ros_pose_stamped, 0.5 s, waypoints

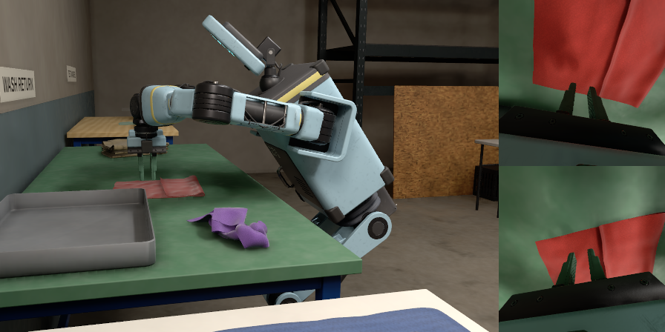R 550 -109 61, 0 0 -100, -100 0 0, 23. L 552 91 61, -1 -1 -100, -100 0 1, 23. Base. Camera 581 1567 339, -22 -96 -17, -97 22 1
right_pose: {position: {x: 0.5499, y: -0.1087, z: 0.0610}, orientation: {x: -0.708, y: 0.707, z: 0.001, w: 0.001}}
right_gripper: {position: 0.0226}
left_pose: {position: {x: 0.5516, y: 0.0912, z: 0.0607}, orientation: {x: 0.707, y: -0.708, z: 0.001, w: 0.007}}
left_gripper: {position: 0.0229}
base: {forward: 0.0000, left: 0.0000, turn_left: 0.000}

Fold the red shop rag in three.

right_pose: {position: {x: 0.6064, y: -0.1187, z: 0.0606}, orientation: {x: -0.708, y: 0.707, z: 0.001, w: 0.001}}
right_gripper: {position: 0.0259}
left_pose: {position: {x: 0.6107, y: 0.1029, z: 0.0605}, orientation: {x: 0.707, y: -0.708, z: 0.002, w: 0.006}}
left_gripper: {position: 0.0263}
